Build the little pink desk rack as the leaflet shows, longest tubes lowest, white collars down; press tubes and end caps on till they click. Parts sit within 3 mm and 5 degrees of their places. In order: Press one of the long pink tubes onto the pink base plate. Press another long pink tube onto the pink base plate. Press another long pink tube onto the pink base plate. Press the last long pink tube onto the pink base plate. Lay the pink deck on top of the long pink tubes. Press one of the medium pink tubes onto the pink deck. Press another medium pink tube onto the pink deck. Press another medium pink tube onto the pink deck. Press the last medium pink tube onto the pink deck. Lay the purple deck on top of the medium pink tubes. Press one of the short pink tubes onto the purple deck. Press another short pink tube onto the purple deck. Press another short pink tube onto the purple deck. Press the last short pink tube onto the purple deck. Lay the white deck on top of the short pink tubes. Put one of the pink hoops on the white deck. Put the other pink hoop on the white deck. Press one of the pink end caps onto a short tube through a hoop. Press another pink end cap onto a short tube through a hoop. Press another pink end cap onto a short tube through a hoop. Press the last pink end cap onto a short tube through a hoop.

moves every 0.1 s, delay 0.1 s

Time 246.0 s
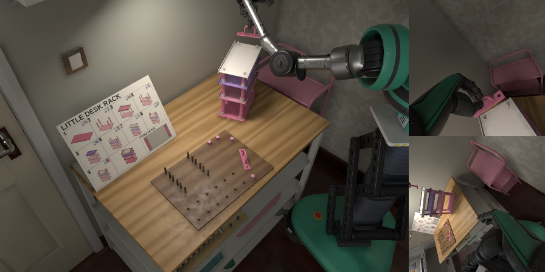C549 R694729533414513450473572564096t515488623i521606624m504606625r487607622l472604602e795701474 L549705592502600505466505406003t516463625i524445625m506445625r490457556l478458551e573689498

L500505499
hold
L500500500
hold
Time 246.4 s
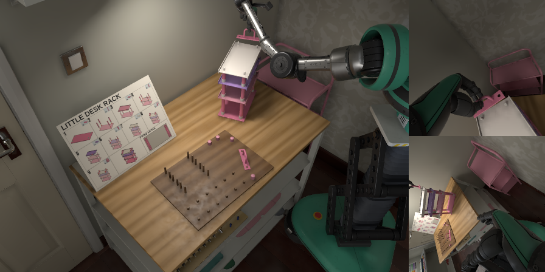C549 R694729533414512450473572564096t515488623i521606624m504606625r487607622l472604602e795701474 L549707592502600505466506406003t516463625i524445625m506445625r490457556l478458551e573689498

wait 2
L498503491499503501500
L496505485499505502500
L496507487499504501500
L498507494
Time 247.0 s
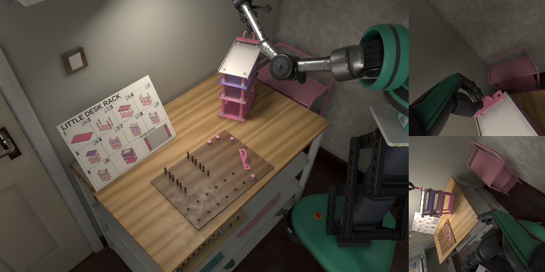C549 R694729533414512450473572564096t515488623i521606624m504606625r487607622l472604602e795701474 L548709588500600504462504408003t516463625i524445625m506445625r490457556l478458551e572690495

L500506499
L500505501
L500508500
L500511499
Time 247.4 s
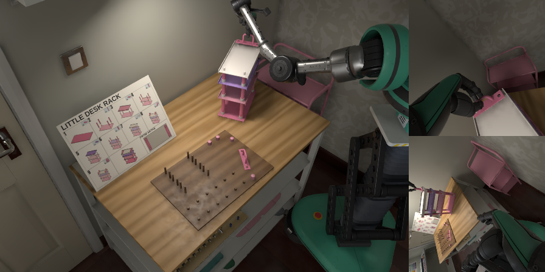C549 R694729533414512450473572564096t515488623i521606624m504606625r487607622l472604602e795701474 L548712587501600504461504408003t516463625i524445625m506445625r490457556l478458551e572691495

L500509499
L500504500
hold
hold
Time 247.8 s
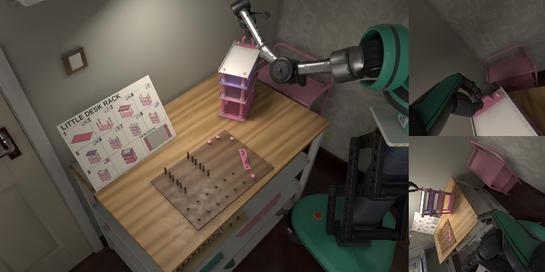C549 R694729533414513450473572564096t515488623i521606624m504606625r487607622l472604602e795701474 L548714587501600504461504408003t516463625i524445625m506445625r490457556l478458551e572692494

hold
Lt500492498i499503499m500504498
Lt499500500i500501500m500501500
Lt500501500i500499500m500499500
Lt500501500i500498500m500498500
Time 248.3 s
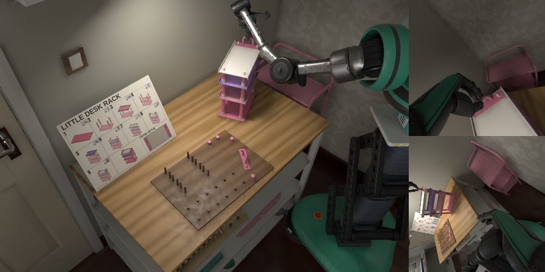C549 R694729533414513450473572564096t515488623i521606624m504606625r487607622l472604602e795701474 L548714587501600504461504408006t515465625i524444625m506444626r490457556l478458551e572692494

Lt500501500i500497500m500497500
Lt500502500i500497500m500497500
Lt500508499i500492500m500491500r500501504l500502503
Ll500501503
Li500494500r500502507l501502506
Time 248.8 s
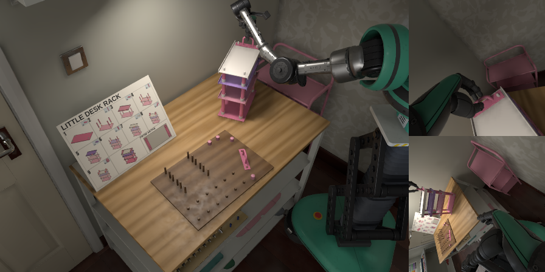C549 R694729533414512450473572564096t515488623i521606624m504606625r487607622l472604602e795701474 L548714587501600504461504408016t515469625i524438625m506438625r490458558l478459552e572692494

Ll500500504
Lm500499500r500500503l500500503
Lr500500502l500500502
L500491500501498501500t500501501i500499500m500499500r500500502
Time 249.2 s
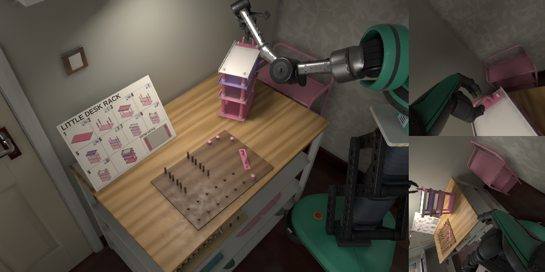C549 R694729533414512450473572564096t515488623i521606624m504606625r487607622l472604602e795701474 L548714587501600504461504408024t515473624i524434625m506434625r490459563l478460557e572692494

L501475499502494502500m500499500
L501463498502489503500t500501500r500500502l500500501
L501462496503485503500r500501501
L501467495504482504500
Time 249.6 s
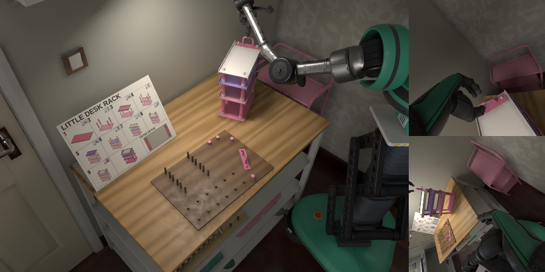C549 R694729533414512450473572564096t515488623i521606624m504606625r487607622l472604602e795701474 L548704587497600506471505404026t515474625i524433625m506433625r490459566l478460558e571692492

L501472493504480504500l501501501
L501476492504480504500
L501480490503481504500
L501484488503481505500
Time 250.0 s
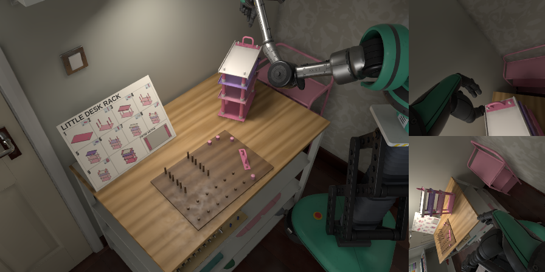C549 R694729533414512450473572564096t515488623i521606624m504606625r487607622l472604602e795701474 L548693584489599510498510401026t515474624i524433625m506433625r490460566l479461560e569693487

L501487486503481505500
L501491484503480505500
L500495482502480504500
L500499480502481504500e503510491
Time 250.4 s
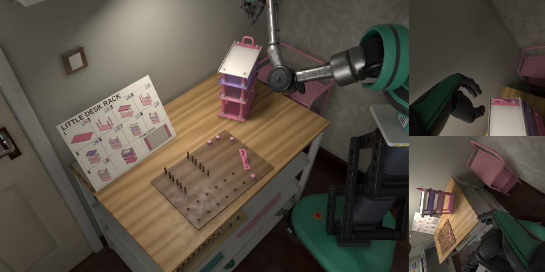C549 R694729533414512450473572564096t515488623i521606624m504606625r487607622l472604602e795701474 L548688578479597510525515404026t515474624i524433625m506433625r490460566l479461560e569696482

L500502478501481505500
L500506476501480505500
L499508473501480505500
L499513471501480504500
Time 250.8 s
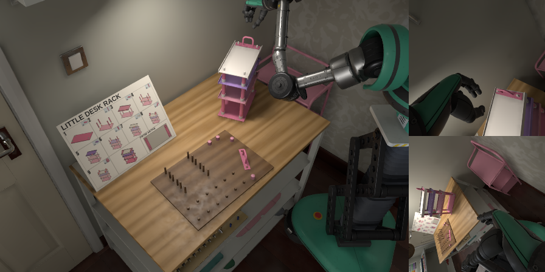C549 R694729533414512450473572564096t515488623i521606624m504606625r487607622l472604602e795701474 L547689569471595506549520415026t515474624i524433625m506433625r490460566l479461560e571700477

L499517468500480504500
L498521466499480503500
L498524463499480503500
L497527460499480503500
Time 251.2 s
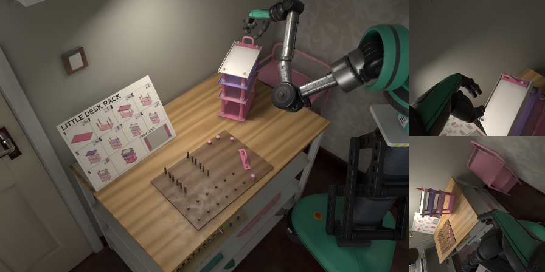C549 R694729533414512450473572564096t515488623i521606624m504606625r487607622l472604602e795701474 L547696555465594498569524432026t515474624i524433625m506433625r490460566l479461560e574706468

L497531457499480503500
L496534455499480502500e515513465
L495537455499481501500e517512463
L495538455499483500500e519511463
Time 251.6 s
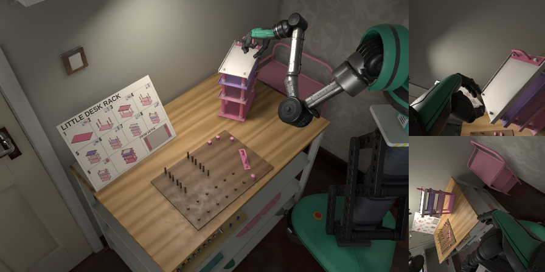C549 R694729533414512450473572564096t515488623i521606624m504606625r487607622l472604602e795701474 L545709538464593489584528454026t515474624i524433625m506433625r490460566l479461560e580712454

L495539454498484500500e522510463
L494539454499485499500e524508463
L494538455499486499500e526505464
L494539455500486498500e527503465
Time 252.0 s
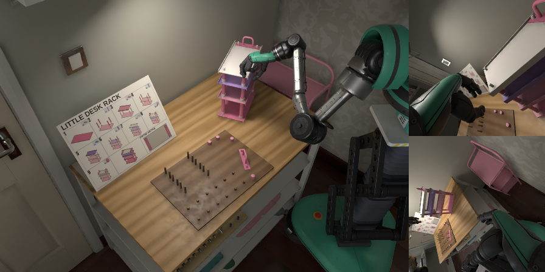C549 R694729533414512450473572564096t515488623i521606624m504606625r487607622l472604602e795701474 L543724519468593481593527473026t515474624i524433625m506433625r490460566l479461560e590716439

L494538456501487498500e528500467
L493539456501488497500e529499468
L492539456502489496500e529497470
L492539456503490495500e529496472
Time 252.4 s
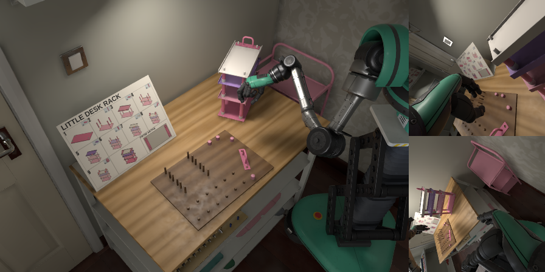C549 R694729533414513450473572564096t515488623i521606624m504606625r487607622l472604602e795701474 L541740501475594478597524491026t515474624i524433625m506433625r490460566l479461560e602715426

L492539456505490495500e522489471
L492538457507491495500e509478467
L490538457509491494500e506475468
L491537462512491493500e513483477
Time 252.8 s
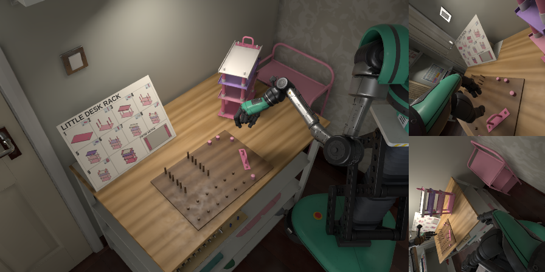C549 R694729533414512450473572564096t515488623i521606624m504606625r487607622l472604602e795701474 L538757483485597483598517505026t515474624i524433625m506433625r490460566l479461560e608708413

L493533472514492493500
L496525484512495495500
L498516493
L499509499502499500500
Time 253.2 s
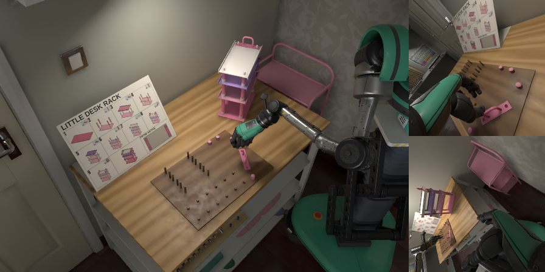C549 R694729533414513450473572564096t515488623i521606624m504606625r487607622l472604602e795701474 L536769473494600498598506517026t515474624i524433625m506433625r490460566l479461560e614707409

L500505501
hold
hold
L500500500
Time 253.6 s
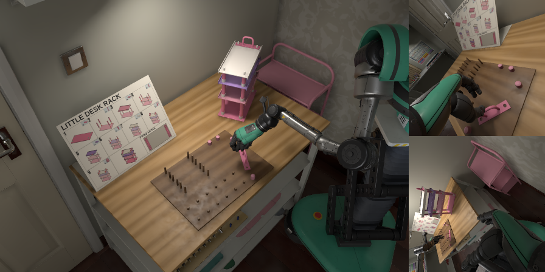C549 R694729533414512450473572564096t515488623i521606624m504606625r487607622l472604602e795701474 L536771473494600499598506517026t515474624i524433625m506433625r490460566l479461560e614707410

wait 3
L508504500t500498500i500501500m500501500
L514510500t500494499i499503499m500503499r500499499l500500499
L514518499t499500500i500501500m500501500r500499500l501500500
L508521500t500496499i500503499m500503499r500500499l500500499
